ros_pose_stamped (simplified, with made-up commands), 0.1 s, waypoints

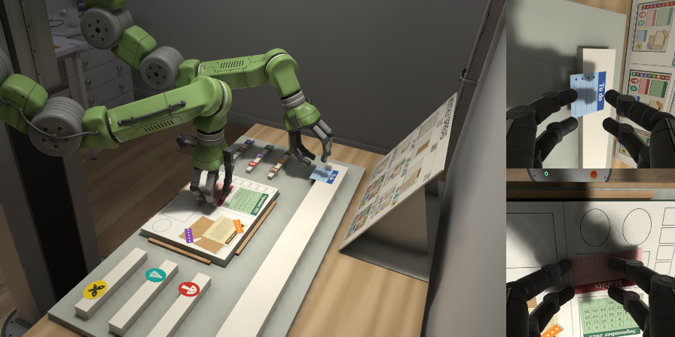R 437 69 53, 0 7 -100, -2 100 7, 39, tips 18 -28 146, 18 27 146, -18 28 147, -18 -27 147. L 617 305 87, 51 0 -86, 86 0 51, 29, tips 19 23 146, 18 -23 147, -18 -22 146, -18 23 147. Base. Camera 868 -663 657, -35 77 -53, 90 43 5
right_pose: {position: {x: 0.4374, y: 0.0692, z: 0.0534}, orientation: {x: 0.012, y: -0.999, z: -0.034, w: 0.001}}
right_gripper: {position: 0.0394}
right_thumb: {thumb_x: 0.0180, thumb_y: -0.0280, thumb_z: 0.1465}
right_index: {index_x: 0.0184, index_y: 0.0274, index_z: 0.1464}
right_middle: {middle_x: -0.0184, middle_y: 0.0280, middle_z: 0.1466}
right_ring: {ring_x: -0.0184, ring_y: -0.0273, ring_z: 0.1468}
left_pose: {position: {x: 0.6172, y: 0.3049, z: 0.0867}, orientation: {x: 0.680, y: 0.684, z: 0.186, w: 0.187}}
left_gripper: {position: 0.0294}
left_thumb: {thumb_x: 0.0186, thumb_y: 0.0229, thumb_z: 0.1463}
left_index: {index_x: 0.0184, index_y: -0.0225, index_z: 0.1466}
left_middle: {middle_x: -0.0184, middle_y: -0.0225, middle_z: 0.1464}
left_ring: {ring_x: -0.0184, ring_y: 0.0227, ring_z: 0.1468}
base: {forward: 0.0000, left: 0.0000, turn_left: 0.000}

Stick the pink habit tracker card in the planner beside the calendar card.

right_pose: {position: {x: 0.4373, y: 0.0716, z: 0.0486}, orientation: {x: 0.008, y: -0.999, z: -0.031, w: 0.001}}
right_gripper: {position: 0.0399}
right_thumb: {thumb_x: 0.0180, thumb_y: -0.0289, thumb_z: 0.1465}
right_index: {index_x: 0.0184, index_y: 0.0283, index_z: 0.1461}
right_middle: {middle_x: -0.0184, middle_y: 0.0286, middle_z: 0.1466}
right_ring: {ring_x: -0.0184, ring_y: -0.0275, ring_z: 0.1468}
left_pose: {position: {x: 0.6174, y: 0.3044, z: 0.0863}, orientation: {x: 0.679, y: 0.686, z: 0.183, w: 0.187}}
left_gripper: {position: 0.0298}
left_thumb: {thumb_x: 0.0186, thumb_y: 0.0230, thumb_z: 0.1463}
left_index: {index_x: 0.0184, index_y: -0.0229, index_z: 0.1467}
left_middle: {middle_x: -0.0184, middle_y: -0.0228, middle_z: 0.1465}
left_ring: {ring_x: -0.0184, ring_y: 0.0230, ring_z: 0.1469}
base: {forward: -0.0003, left: -0.0004, turn_left: 0.000}
